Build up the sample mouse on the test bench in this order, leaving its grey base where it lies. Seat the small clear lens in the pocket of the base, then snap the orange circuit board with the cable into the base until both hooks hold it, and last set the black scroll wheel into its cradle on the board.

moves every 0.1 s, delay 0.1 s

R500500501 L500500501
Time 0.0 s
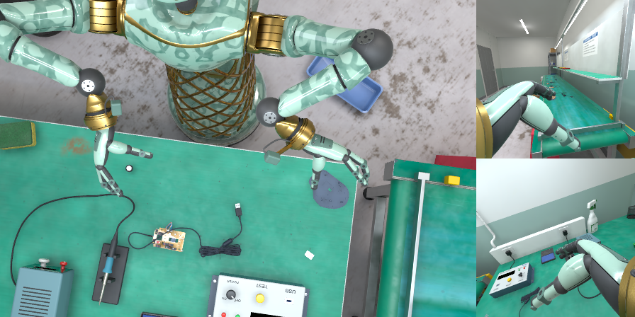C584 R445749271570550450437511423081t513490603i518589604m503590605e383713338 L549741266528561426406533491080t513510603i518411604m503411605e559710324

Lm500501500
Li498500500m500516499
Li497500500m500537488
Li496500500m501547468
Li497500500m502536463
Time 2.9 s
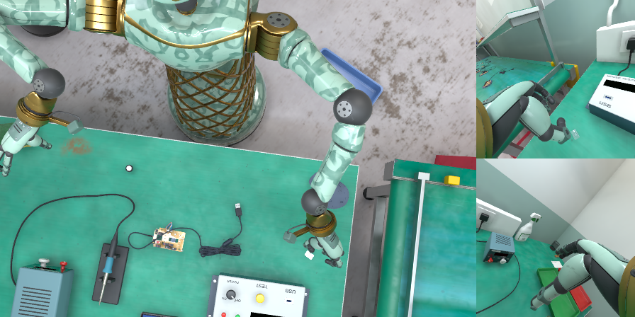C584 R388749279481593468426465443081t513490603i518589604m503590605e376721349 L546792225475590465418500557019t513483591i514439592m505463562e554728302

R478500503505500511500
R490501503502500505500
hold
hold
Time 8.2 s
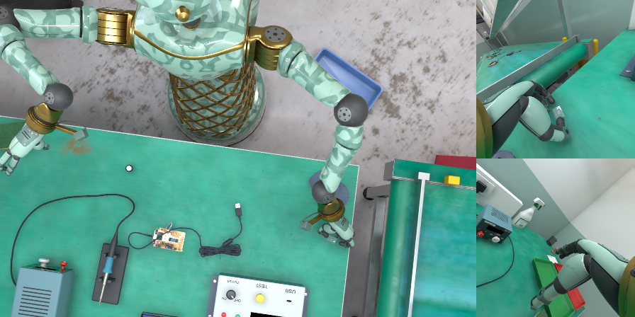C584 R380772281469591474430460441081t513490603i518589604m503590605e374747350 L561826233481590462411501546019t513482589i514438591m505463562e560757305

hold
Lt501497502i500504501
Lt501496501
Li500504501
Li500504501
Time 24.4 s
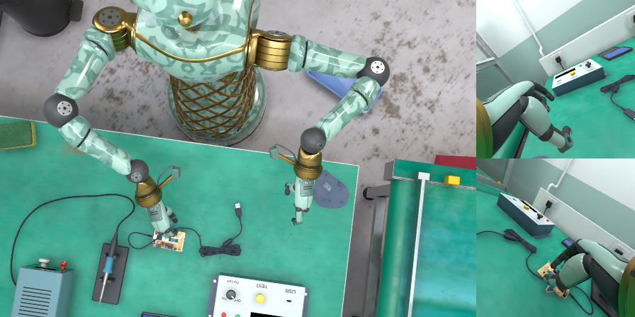C584 R458813242529593479509475403007t513525605i513553605m505537562e404755306 L530798254474592471480525595038t513495596i513426597m505463562e575770331

R500508499503501501500t500503500i500499500e507504496
R501515497507502501500t500508498i501494498m500500498e513506493
R501516498507502501500t500503500i500499500m499500500e515504493
R500513499505501501500t500507498i501494499m500500499
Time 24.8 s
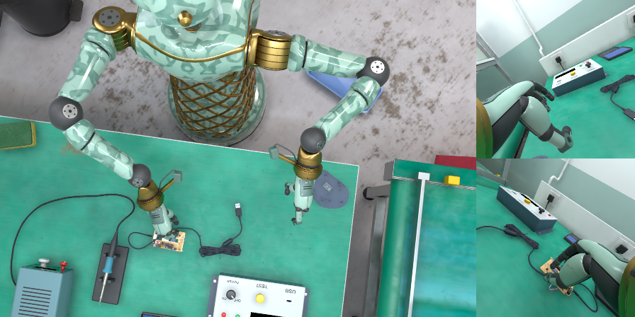C584 R458817241527595484507482402001t513529604i513550604m505537562e406756305 L530798254474592471480525595038t513495596i513426597m505463562e575770331

R500510500t500499500i500502501m500500501
R499508501t500497501
hold
R499501502
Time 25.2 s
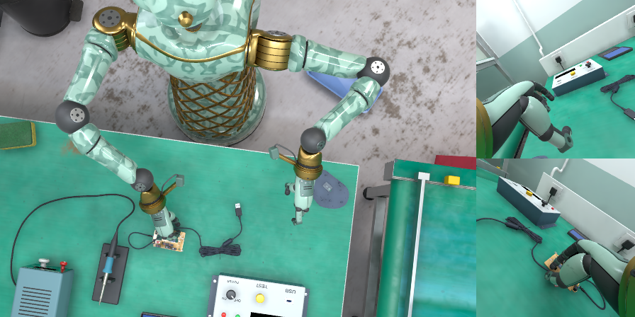C584 R459822241527596487507485401001t513530604i513551605m505537562e409757303 L530798254474592471480525595038t513495596i513426597m505463562e575770331

Rt500497500
hold
Rt500503500i500498500
Rt500503501i500497501
hold
Rt499504500i500495500
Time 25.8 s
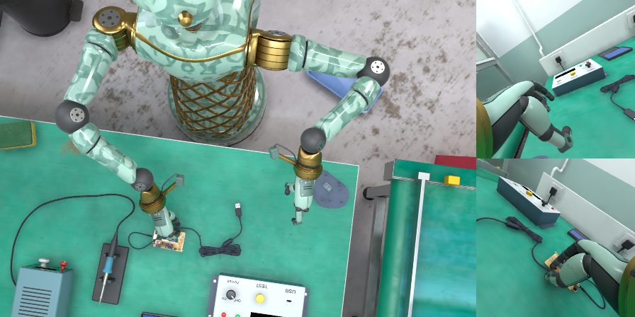C584 R459822241527596487507485401001t513530604i513550605m505537562e409758303 L530798254474592471480525595038t513495596i513426597m505463562e575770331

Rt500505500i501493500
Rt500505500i501494499
Rt500504499
Rt500509497i501490497m500500497
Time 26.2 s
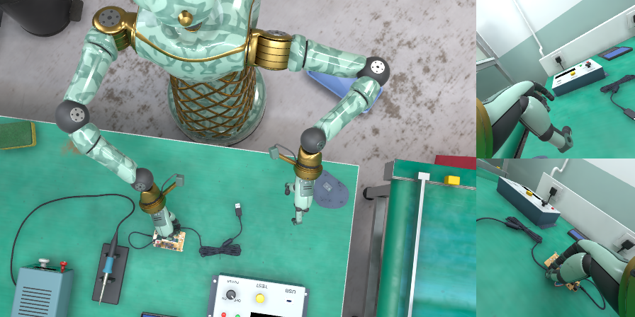C584 R459822241527596487507485401000t513533605i514546606m505537562e409758303 L530798254474592471480525595038t513495596i513426597m505463562e575770331

Rt500510496i501489496
R500497501i502489496
R500492500m500500497
R500487497t500510497i501491497
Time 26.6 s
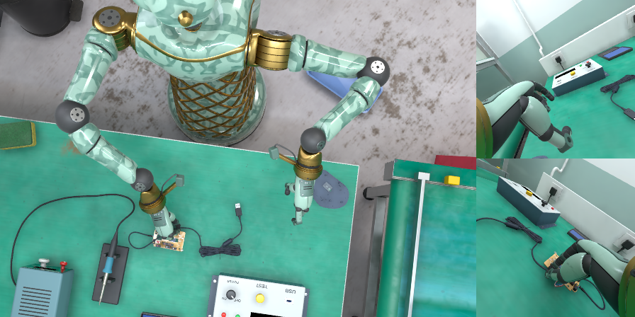C584 R459821241527596487507485401000t513533605i514545606m505537560e409757303 L530798254474592471480524595038t513495596i513426597m505463562e575770331

R500483495t500507498i501493498m500500497
R500482491i501494498
R500483488
R499490493i501494498
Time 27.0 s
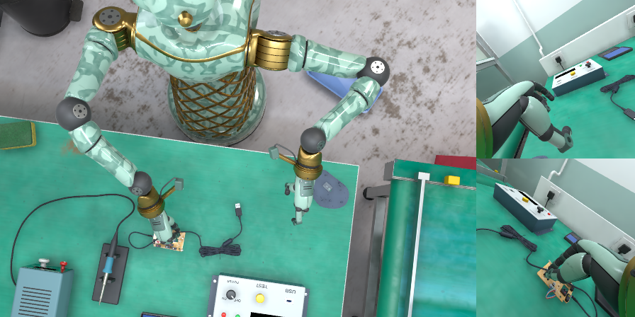C584 R459814238527596487507485401000t513533605i514545606m505537557e412752304 L530798254474592471480525595038t513495596i513426597m505463562e575770331

R499497499
Rm500500501
hold
hold
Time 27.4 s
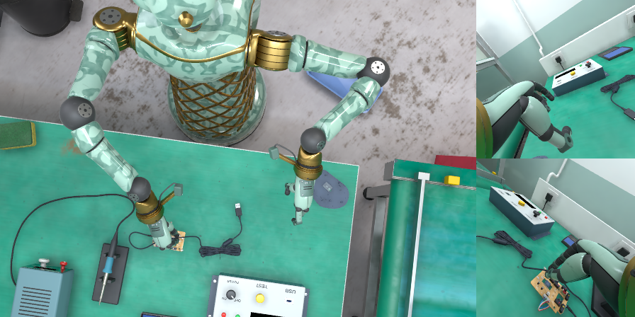C584 R459812235527596487507485401000t513533605i514545606m505537557e414751304 L530798254474592471480525595038t513495596i513426597m505463562e575770331

hold
R499500503
R499500504
hold
hold
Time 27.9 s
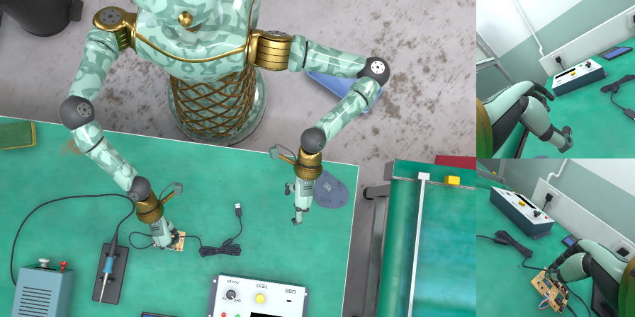C584 R459812235527596487507485401000t513533605i514545606m505537557e414750304 L530798254474592471480525595038t513495596i513426597m505463562e575770331

hold
R499496492497503499500
R498491481493505499500
R498493475491506499500
R498498473491506499500
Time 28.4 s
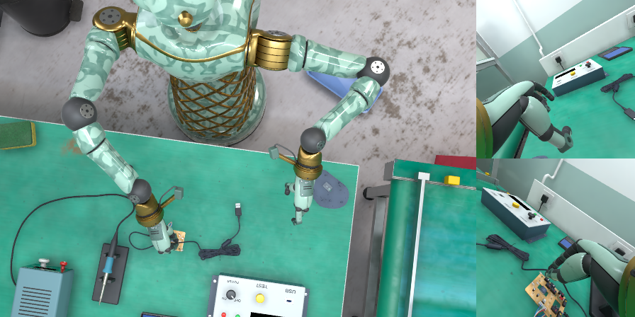C584 R459810231527595482503480402000t513533605i514545606m505537557e416752303 L530798254474592471480525595038t513495596i513426597m505463562e575770331

R498507474491506499500i501493498
R498515476490506500500t500508497i501492497
R498520482491506500500t500509497i501491497m500500499
R499521489492505500500t500510497m500500498
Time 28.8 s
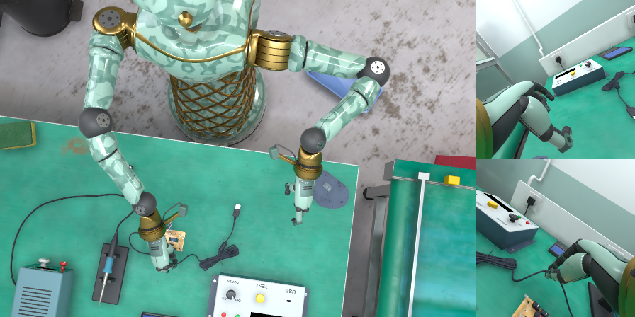C584 R458812218525591467494467406000t513533605i514545606m505537557e422761300 L530798254474592471480525595038t513495596i513426597m505463562e575770331

R499519495493504500500t500509497
R498515500495503500500t500507498i501494498
R498508502m500500501
R499502503499501500500
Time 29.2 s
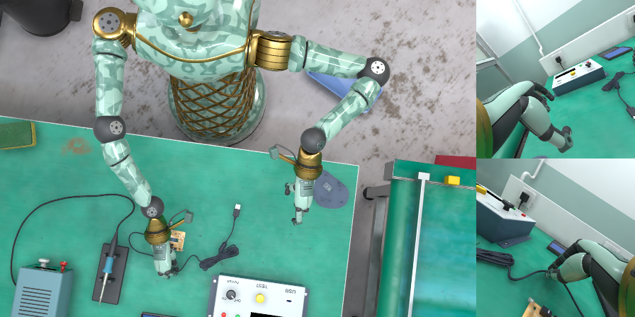C584 R458821213522587457488458410000t513533605i514545606m505537555e426772299 L530798254474592471480525595038t513495596i513426597m505463562e575770331

hold
hold
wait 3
R498499504
Rm500500501
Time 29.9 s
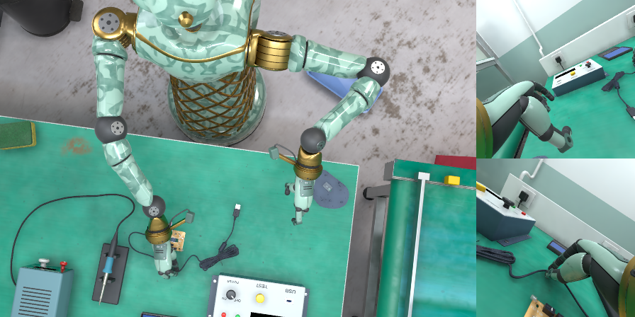C584 R458821213522587456487458410000t513533605i514545606m505537557e426773299 L530798254474592471480525595038t513495596i513426597m505463562e575770331

hold
R499500503
hold
Rt500505498i501495498
Rt500499499i500501499m500500502
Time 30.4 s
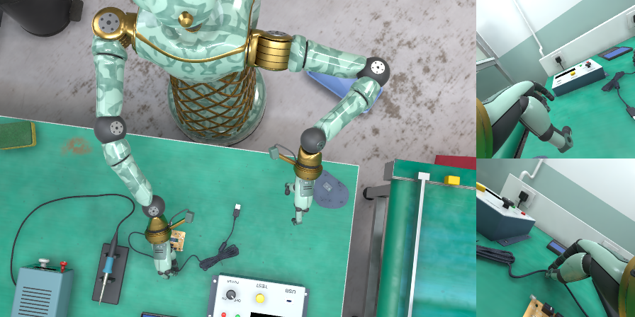C584 R458821213522587456487458410000t513533605i514545606m505537557e426773299 L530798254474592471480525595038t513495596i513426597m505463562e575770331

Rt499492500i499508500m500500504
Rt499490500i499510500m500500505
Rt500491500i499509500m500500503
Rt500492500
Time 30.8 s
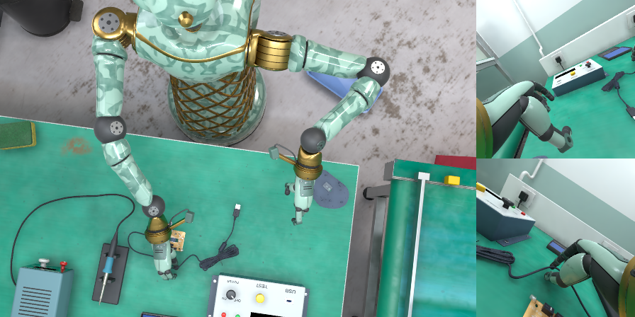C584 R458821213522587456487458410004t513528604i513552606m505537562e426773299 L530798254474592471480525595038t513495596i513426597m505463562e575770331

Rt500493500
Rt499493500
R499500503t499493501
R499498503t499493501
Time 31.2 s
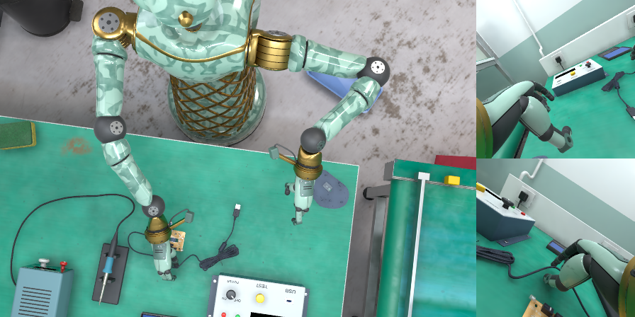C584 R457821213522587456487458410009t513525603i513556605m505537562e426773299 L530798254474592471480525595038t513495596i513426597m505463562e575770331

R499496504
R499492505
R500485509t500498501
R500476514t500503500
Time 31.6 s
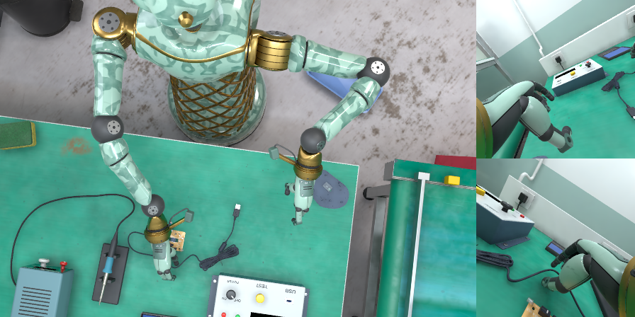C584 R458818214522587456487458410015t512519604i513556605m505537562e425771299 L530798254474592471480524595038t513495596i513426597m505463562e575770331

R497469520
R492465526500500502500t500504500e477468508
R483467530501500503500
R474474532501500503500
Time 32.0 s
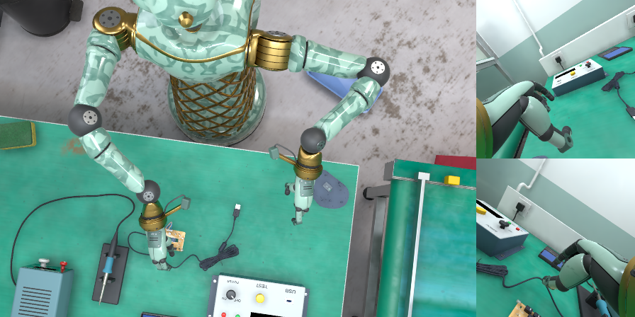C584 R456804223520587456488457410011t512522605i513556605m505537562e416758302 L530798254473592471480525595038t513495596i513426597m505463562e575770331

R466482532501500504500
R462488532501500504500
R460492531501500504500
R459494530501500504500e466494528
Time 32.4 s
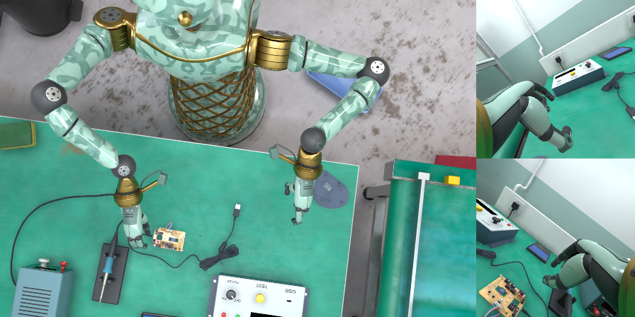C584 R441797237516589456490457410011t512523605i513556605m505537562e401746311 L530798254473592471480525595038t513495596i513426597m505463562e575770331

R458494529501500504500e467497531
R458494529501500504500
R458494530501500504500
R458494530501500504500
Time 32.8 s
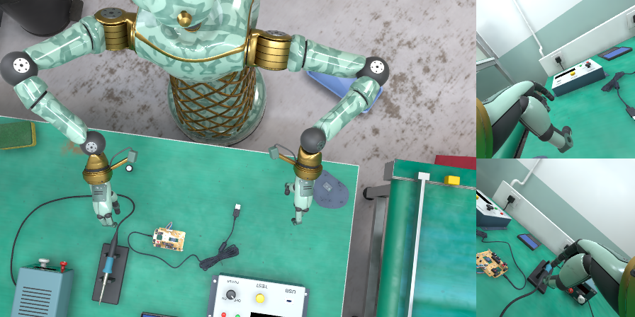C584 R423794250511590457493457410010t512523605i513556605m505537562e386744326 L530798254473592471480525595038t513495596i513426597m505463562e575770331

R458495530502500504500
R458495530502501504500e481510543
R461494528501501503500e483518542
R465495524501501503500e484530538
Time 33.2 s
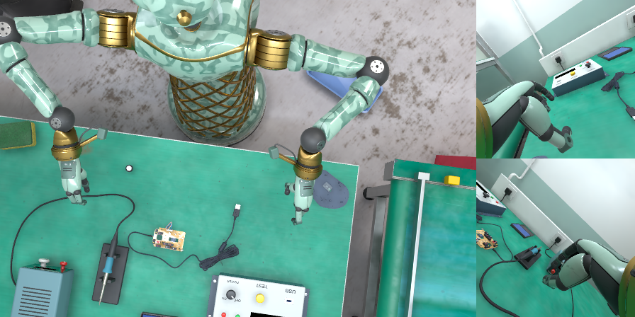C584 R405791263506591458495458409010t512523605i513556605m505537562e375747346 L530798254473592471480525595038t513495596i513426597m505463562e575770331

R469495521501500503500e485556529
R468495522501500503500e491577523
R464496526501500504500e501569520
R464497528501500504500e507544517
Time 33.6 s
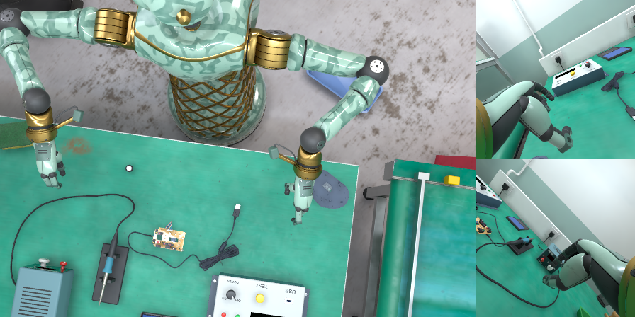C584 R392788272503591458497458409010t512523605i513556605m505537562e370771360 L530798254474592471480524595038t513495596i513426597m505463562e575770331

R466497526502500503500e507524516
R477498518e504509511
R489500508501501501500
hold
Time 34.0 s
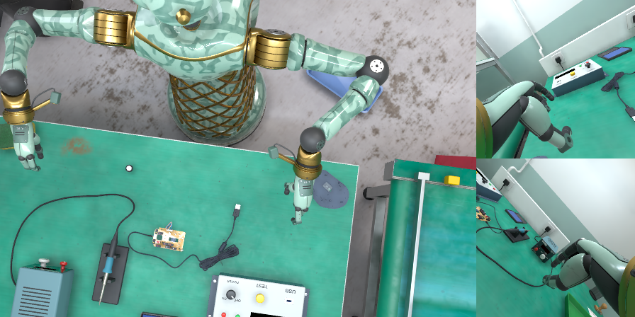C584 R380787281500591459499459409010t512523605i513556605m505537562e372785366 L530798255474592471480525595038t513495596i513426597m505463562e575770331

hold
hold
hold
R500499501
R501499499
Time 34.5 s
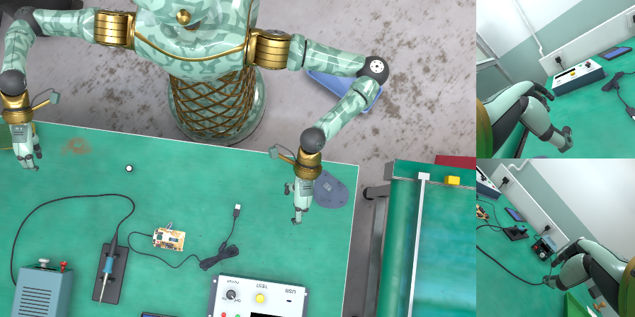C584 R379787281499592460498460408010t512523605i513556605m505537562e372784367 L530798254474592471480525595038t513495596i513426597m505463562e575770331

hold
hold
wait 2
L501498499499499500500
L502493494496498501500
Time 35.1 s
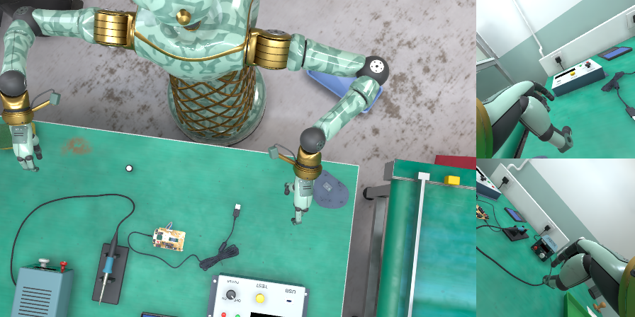C584 R380787281499592460498460408010t512523605i513556605m505537562e372784366 L530798254474592471480525595038t513495596i513426597m505463562e575770331

L503485486492498501500
L503477479487497502500
L500469474483498503500
L495461471480500503500
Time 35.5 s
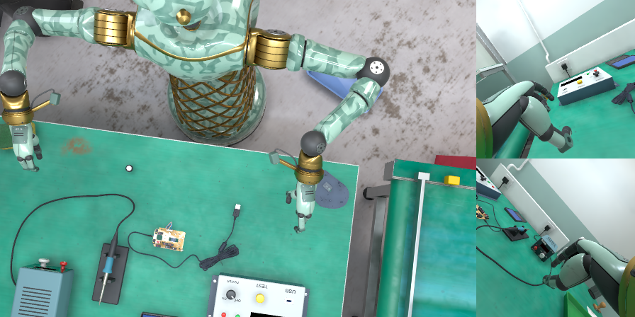C584 R380787281499592460498460408010t512523605i513556605m505537562e372784366 L531792248473587459476535591038t513495596i513426597m505463562e574767329

L487455470477504504500
L476451472476509505500
L463451477478515505500
L450456483481521504500
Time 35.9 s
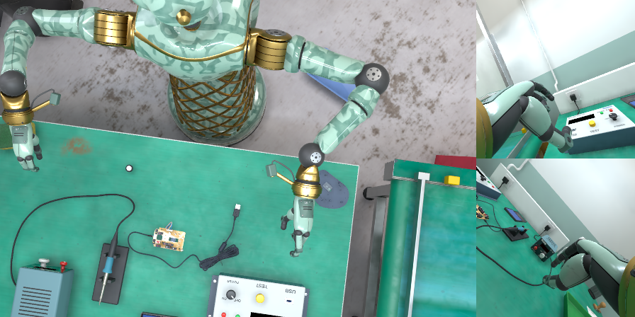C584 R380787281499592460498460408010t512523605i513556605m505537562e372784366 L524772234465568436479561576038t513495596i513426597m505463562e571758322

L439466491486527502500e479485472
L431479500492531499500e474485471
L427494507499532496500e470489469
L428511512507530492500
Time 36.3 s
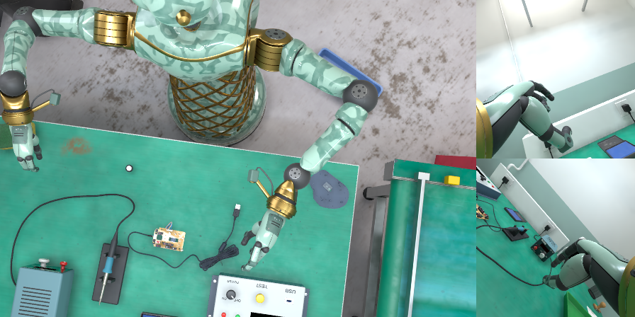C584 R380787281499592460498460408010t512523605i513556605m505537562e372784366 L497757229439554442505575566038t513495596i513426597m505463562e562750311

L434525515513526488500
L442535515517521485500e462504471
L452541513519514483500e461510473
L463545508520505482500e460512477
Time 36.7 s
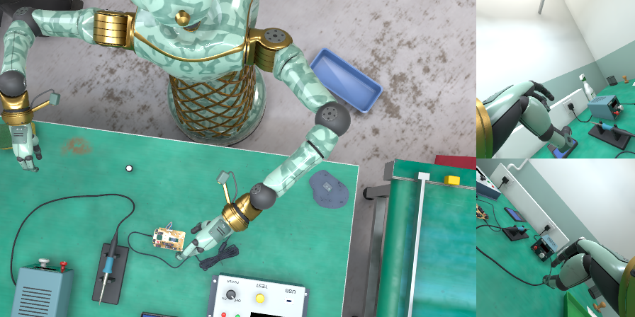C584 R379787281499592460498460408010t512523605i513556605m505537562e372784366 L467767235434572480544559568038t513495596i513426597m505463562e546748298

L470543505518498482500e461514481
L477540501516492483500e461516484
L483536498514487485500e463515489
L488531497511484487500e465515492
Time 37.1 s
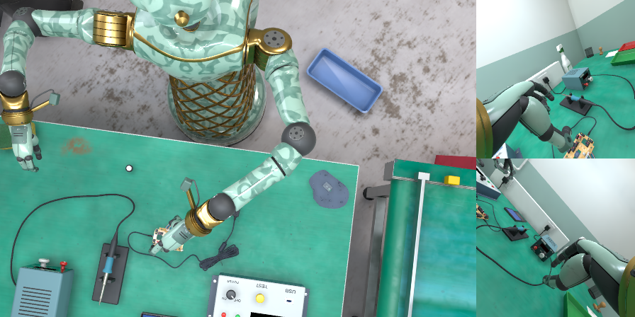C584 R379787281499592460498460408010t512523605i513556605m505537562e372784366 L454787238456590503554524581038t513495596i513426597m505463562e529753290

L491526497508483489500e470515496
L494521497505483491500e473513498
L496517498503484494500e478513499
L498512498502487496500e482512500
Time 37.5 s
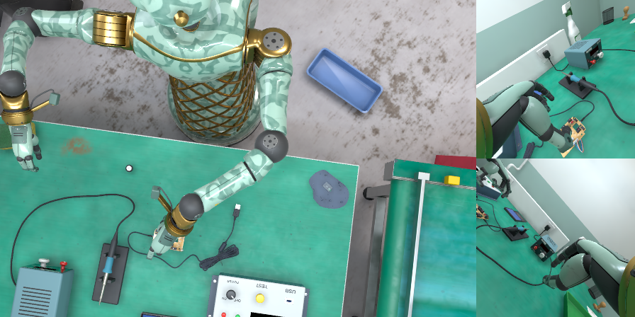C584 R379787281500592460498460408010t512523605i513556605m505537562e372784366 L449799236471595507535503594038t513495596i513426597m505463562e516759287

L499508499501490497500e485507501
L500505500500494498500e489504501
hold
hold
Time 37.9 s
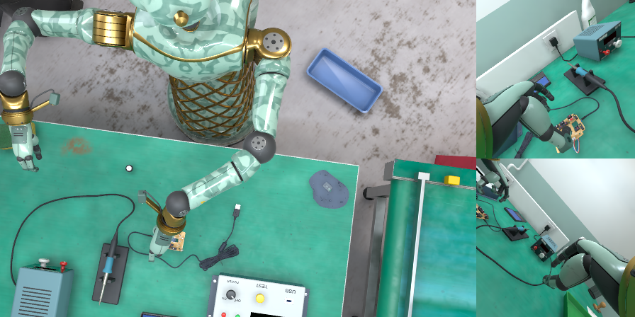C584 R379787281500592460498460408010t512523605i513556605m505537562e372784366 L448803235475597505520500598038t513495596i513426597m505463562e511762287

hold
hold
L502500502
L503500503
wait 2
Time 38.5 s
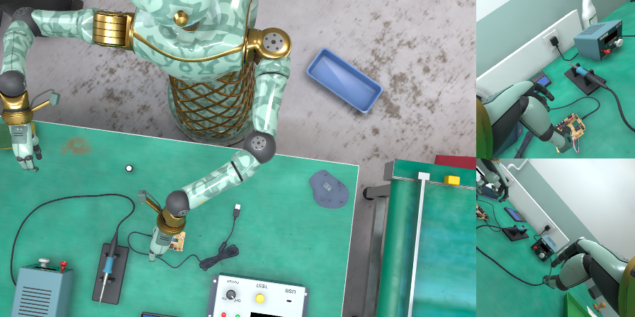C584 R379787281500592460498460408010t512523605i513556605m505537562e372784366 L448803235475597505520500598038t513495596i513426597m505463562e512762287

L502511500
L502523499500499500500
L502528499
L501528500
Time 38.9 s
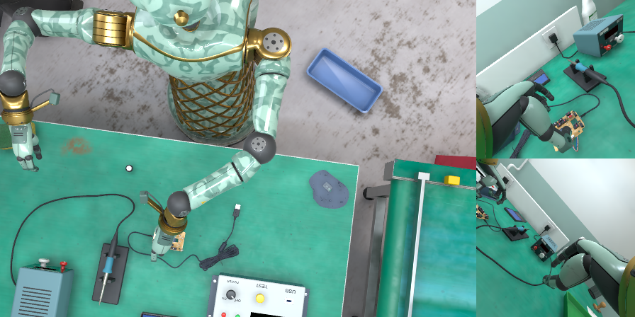C584 R379787281500592460498460408010t512523605i513556605m505537562e372784366 L449808234475597505519500598038t513495596i513426597m505463562e511764287

L499525501
L498522502
L498518502
L499513502
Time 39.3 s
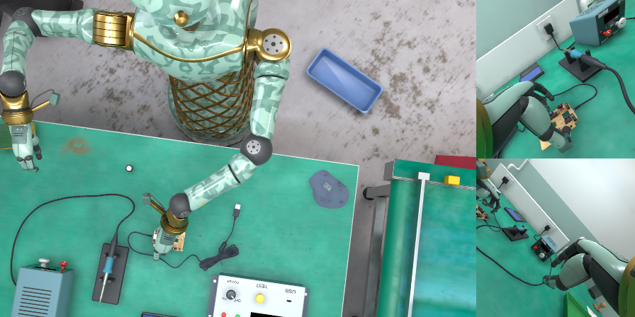C584 R379787281500592460498460408010t512523605i513556605m505537562e372784366 L448820234475597505519500598038t513495596i513426597m505463562e509770287

L500509503
L500506502
L501503502
L501503502
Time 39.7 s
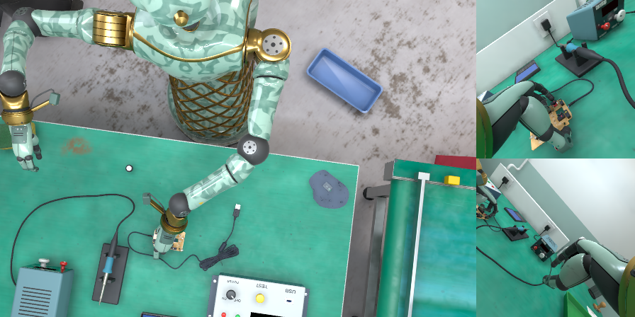C584 R379787281500592460498460408010t512523605i513556605m505537562e372784366 L447824234475597504519500598038t513496595i513426597m505463562e508772288

hold
Li500501500
Lt500497498i500505495
Lt501488495i501512494
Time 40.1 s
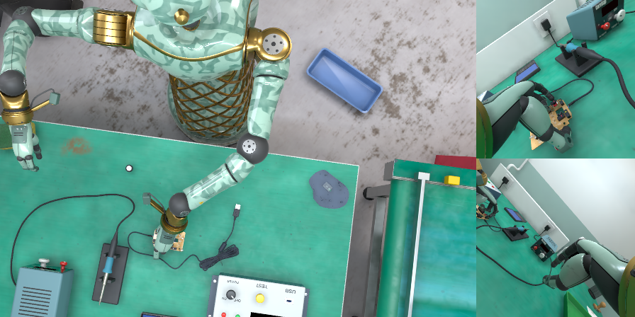C584 R379787281500592460498460408010t512523605i513556605m505537562e372784366 L447824234475597505519500598038t513495595i513426597m505463562e508772288

Li501511496
Lt500490497i501508499
Li501506498
Lt500493498i501507498m500500498
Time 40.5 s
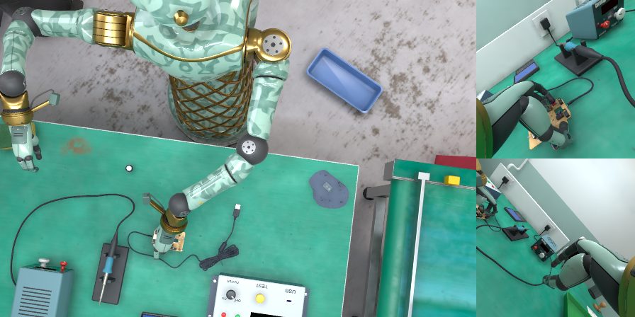C584 R379787281500592460498460408010t512523605i513556605m505537562e372784366 L447825234475597505519500598029t514489592i513432593m505463562e508773288

Lt500492498i501508498m500500497
Lt500491498i501508498
hold
L501497502t500490497i501509497m500500497
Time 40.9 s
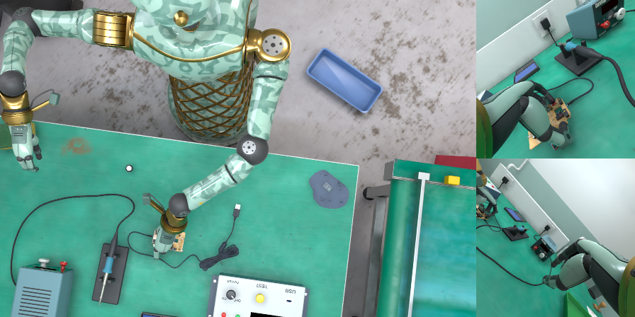C584 R379787281500592460498460408010t512523605i513556605m505537562e372784366 L447825234475597505519500598029t514489592i513433592m505463559e508773288

L501494502
L501492502t500489497i501511497
L502491502e499502500
L502489502t500488497i502513497m500500499
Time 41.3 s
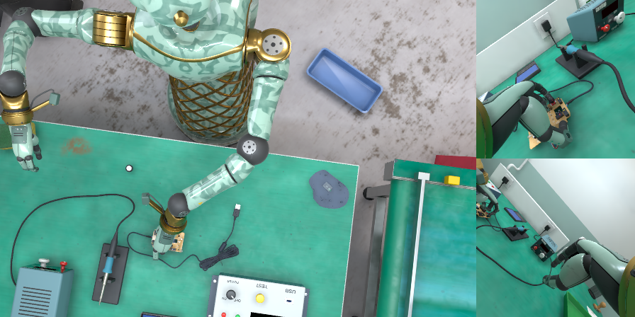C584 R379787281500592460498460408010t512523605i513556605m505537562e372784366 L447822234475597505519500598028t514488592i513432591m505463557e508771287

L502489502
L502493502t500487496i502514496m500500498
hold
Lt500485496i502516496m500499498
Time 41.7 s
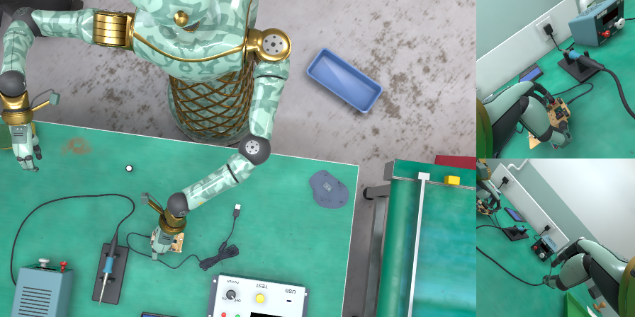C584 R379787281500592460498460408010t512523605i513556605m505537562e372784366 L447819234475597505519500598028t514488592i513432591m505463555e509770287

hold
L501497502
L503484502500501501500t501484495i503517495m500500499
L507471504500503501500
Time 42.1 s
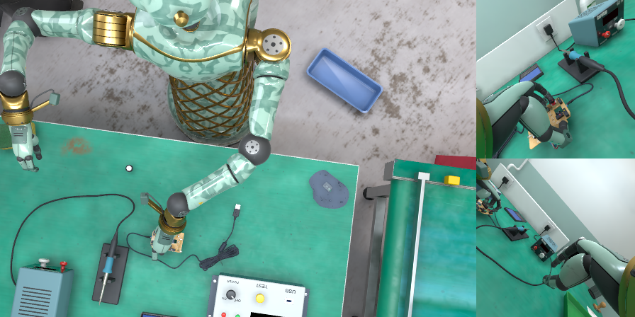C584 R379787281500592460498460408010t512523605i513556605m505537562e372784366 L447817234475597505519500598029t514488592i513432592m505462554e509770287

L515464507500504500500
L523463509501505500500
L529465511501506500500
L532468512500506500500
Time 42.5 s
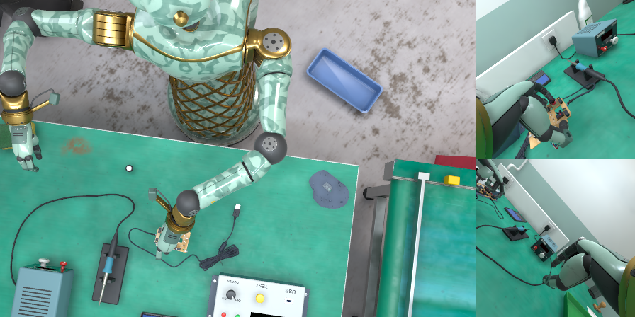C584 R379787281500592460498460408010t512523605i513556605m505537562e372784366 L454802237475597507525500597028t515488592i514432592m505462553e517762287

L535472514500506500500e533492505
L537477515501506500500
L540483515501506499500
L542487516501506499500
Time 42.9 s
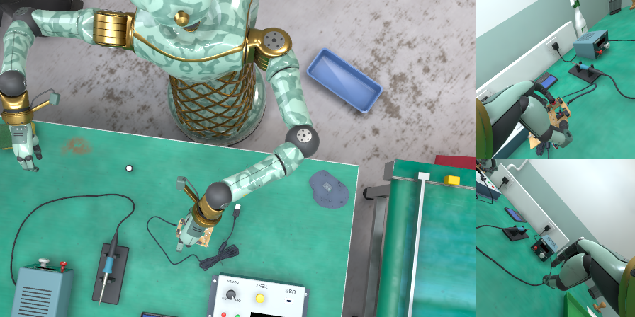C584 R379787281500592460498460408010t512523605i513556605m505537562e372784366 L470790242476597509534500594028t515488592i514432592m505462553e534757290

L543491516501506500500
L544495516501506500500e533506517
L544498516501506500500e532511519
L544500517500506500500
